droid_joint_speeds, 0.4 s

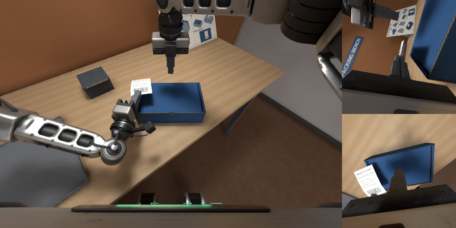R joints 101 2 -108 59 109 -81 -128, 529 2 172, 0 0 -100, 2 -100 0, 0. L joints 66 42 -122 126 -46 -90 24, 435 117 136, 99 -17 0, 0 0 -100, 0. Torso joints 415. Base. Head 0 55. Camera 112 0 477, 57 0 -82, 0 -100 0

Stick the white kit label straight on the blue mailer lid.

[0.00, 0.00, 0.00, 0.00, 0.00, 0.00, 0.00, 1.00, -0.06, -0.56, 0.11, -0.20, 0.12, 0.07, -0.16, 1.00, 0.000, 0.000, 0.000, 0.000, 0.00, 0.00]
